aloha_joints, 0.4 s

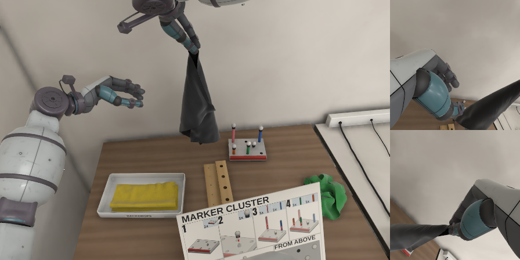R joints 142 2 -115 83 83 -89 71, 749 97 591, 4 -46 -88, 99 -9 9, 0, tips 20 47 154, 26 63 155, 6 58 153. L joints 60 52 -29 87 111 -58 24, 772 275 440, -14 -89 -44, -99 15 1, 34, tips 21 -30 153, 30 -85 154, 6 -86 155. Torso joints 531. Base. Camera 28 240 931, 73 -14 -66, -24 -97 -6
[1.039, 0.912, -0.503, 1.514, 1.932, -1.009, 0.413, 0.29, 0.021, -0.030, 0.153, 0.030, -0.085, 0.154, 0.006, -0.086, 0.155, 2.479, 0.036, -2.009, 1.440, 1.443, -1.556, 1.232, 0.00, 0.020, 0.047, 0.154, 0.026, 0.063, 0.155, 0.006, 0.058, 0.153, 0.531, 0.000, 0.000, 0.000]

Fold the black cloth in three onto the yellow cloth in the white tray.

[1.020, 0.968, -0.520, 1.584, 1.895, -0.916, 0.486, 0.29, 0.022, -0.030, 0.154, 0.030, -0.086, 0.154, 0.006, -0.086, 0.155, 2.483, 0.012, -2.024, 1.392, 1.472, -1.604, 1.466, 0.00, 0.024, 0.075, 0.144, 0.029, 0.044, 0.147, 0.007, 0.053, 0.150, 0.530, 0.000, 0.000, 0.000]
